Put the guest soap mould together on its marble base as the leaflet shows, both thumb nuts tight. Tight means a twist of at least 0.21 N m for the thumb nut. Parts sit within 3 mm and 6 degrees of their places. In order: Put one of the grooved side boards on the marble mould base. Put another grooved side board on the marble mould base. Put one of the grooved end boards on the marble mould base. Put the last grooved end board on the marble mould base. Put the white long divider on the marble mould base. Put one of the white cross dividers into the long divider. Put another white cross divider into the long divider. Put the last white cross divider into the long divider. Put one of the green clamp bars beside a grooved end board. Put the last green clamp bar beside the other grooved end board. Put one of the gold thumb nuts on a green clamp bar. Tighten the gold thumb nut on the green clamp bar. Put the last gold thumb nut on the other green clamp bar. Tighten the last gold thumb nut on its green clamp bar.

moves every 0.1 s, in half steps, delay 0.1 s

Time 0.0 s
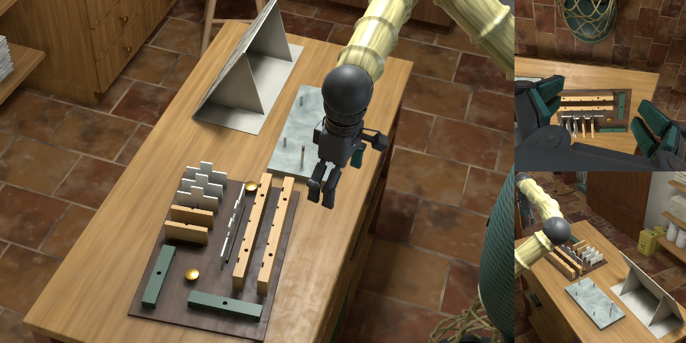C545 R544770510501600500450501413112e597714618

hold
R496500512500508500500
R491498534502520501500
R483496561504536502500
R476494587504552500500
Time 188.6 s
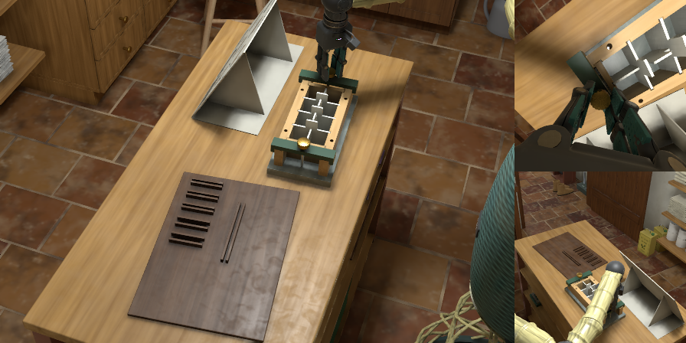C545 R557823666500600500405500470030e674770695

R498498499499604502500
R498498499499604502500
R498498499501590503500
R498498499501562503500e500504500
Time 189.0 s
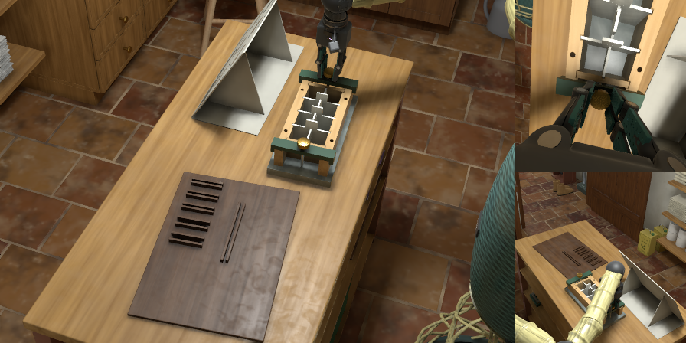C545 R557824666501600500411501546030e674769695

R498498499499542502500
R498498499499534502500
R496498498502534501500
R496498498502534501500
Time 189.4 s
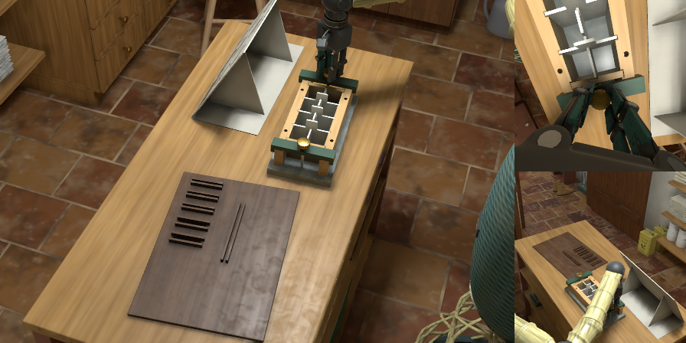C545 R557824666500600500437501578030e674769695

R496498498499546502500
R498498499499574502500
R498498499501596503500
R498498499502602501500e502504501
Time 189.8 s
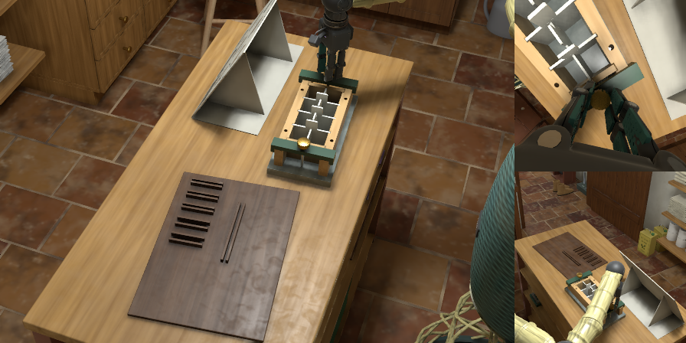C545 R557824666500600500478500598030e674768695

R496498498500604500500
R496498498499604502500
R496498498501592503500
R498498499502564501500
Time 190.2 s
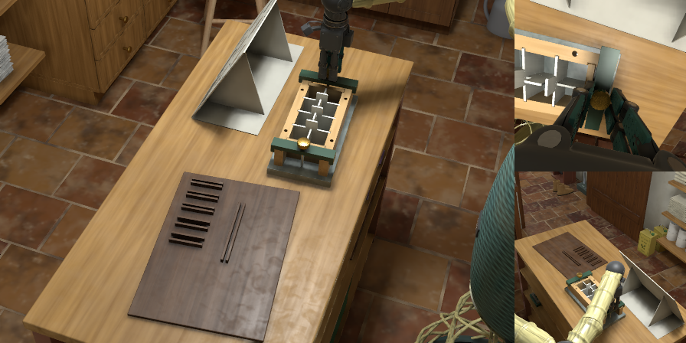C545 R557824666500600500552500585030e674768695

R498498499500542500500
R498498499499534502500
R498498499502534501500
R498498499502534501500
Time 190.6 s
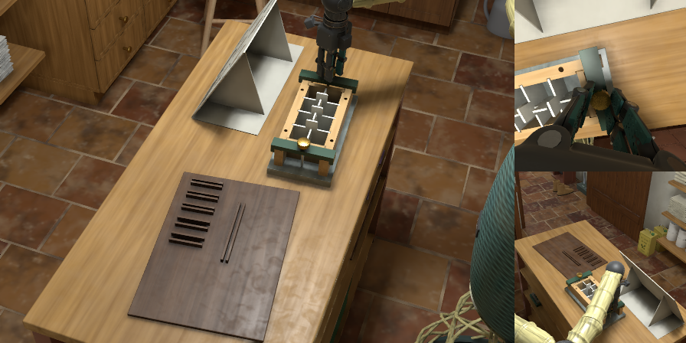C545 R557824666500600500575500566030e674768695

R498498499499544502500
R498498499499572502500
R498498499500594500500
R498498499500602500500e502502501
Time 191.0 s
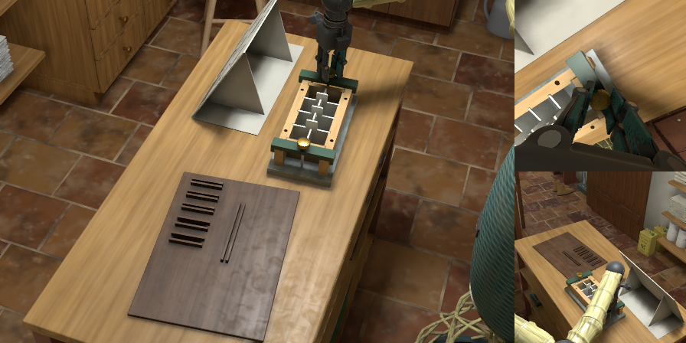C545 R557824666500600500597500524029e674767694

R498498499501604503500
R498498499501606503500
R498498499499598502500
R498498499500582500500
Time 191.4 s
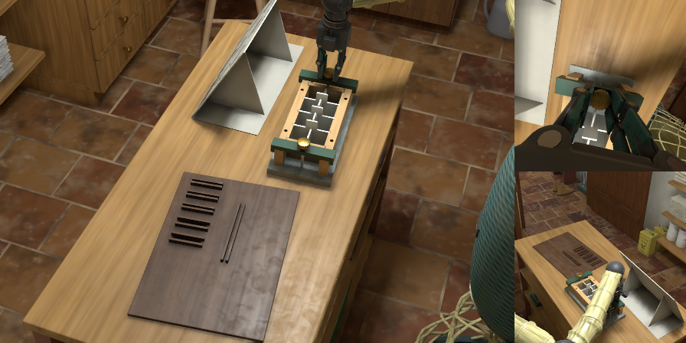C545 R557824666500600500591500457029e674767695

R498498499502558501500
R498498499502530501500
hold
hold
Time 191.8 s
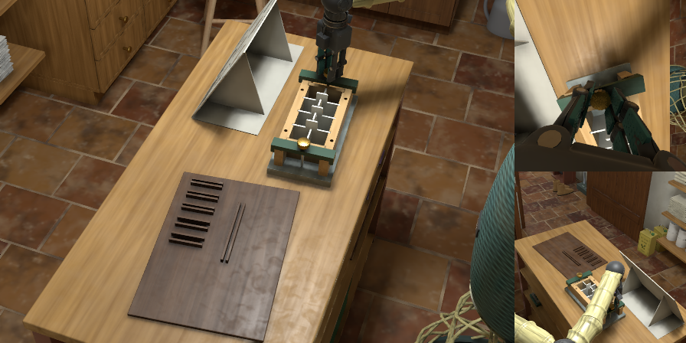C545 R557824666501600500563500422029e674766694

hold
R498500499500500500511
hold
R498500499502498501500
